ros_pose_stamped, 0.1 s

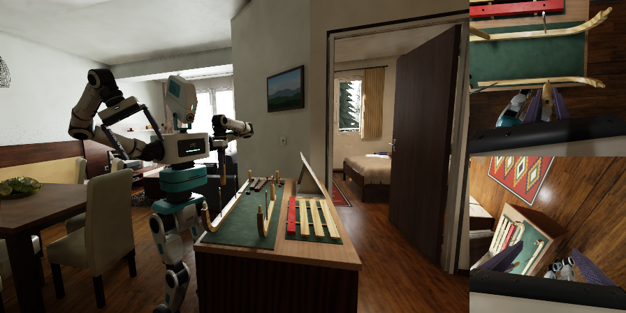R 408 -435 445, 27 32 -91, -60 -68 -41, 128. L 401 -28 277, 0 1 -100, 48 -88 -1, 24. Base. Camera 1139 -813 504, -63 76 -14, 77 63 -5
right_pose: {position: {x: 0.4080, y: -0.4348, z: 0.4455}, orientation: {x: -0.915, y: 0.344, z: -0.070, w: 0.201}}
right_gripper: {position: 0.1280}
left_pose: {position: {x: 0.4012, y: -0.0278, z: 0.2767}, orientation: {x: -0.969, y: -0.247, z: 0.001, w: 0.004}}
left_gripper: {position: 0.0239}
base: {forward: 0.0000, left: 0.0000, turn_left: 0.000}

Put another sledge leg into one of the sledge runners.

right_pose: {position: {x: 0.4082, y: -0.4346, z: 0.4454}, orientation: {x: -0.915, y: 0.344, z: -0.070, w: 0.201}}
left_pose: {position: {x: 0.3989, y: -0.0285, z: 0.2752}, orientation: {x: -0.969, y: -0.247, z: 0.001, w: 0.005}}
left_gripper: {position: 0.0003}
